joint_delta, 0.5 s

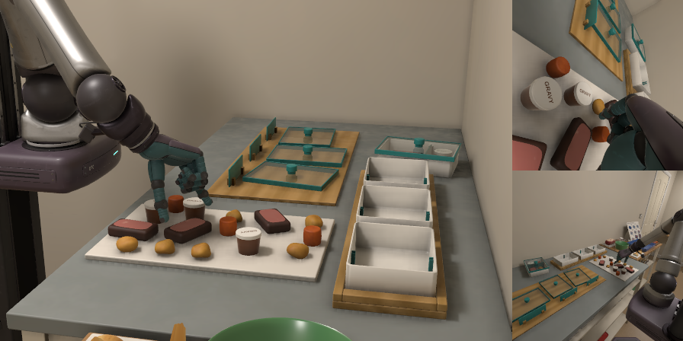R joints 79 32 36 107 34 47 -143, 433 -245 913, 34 -17 -92, 45 89 0, 62, tips 15 -6 124, 15 99 126, 6 43 75, -10 40 66, -21 39 60. Torso joints 631. Base. Camera 793 -1303 1322, -21 93 -30, 98 22 0

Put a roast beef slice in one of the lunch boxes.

R494551495505493459469484t500511500i500490500m500500500r500500500l500500500 B500500500
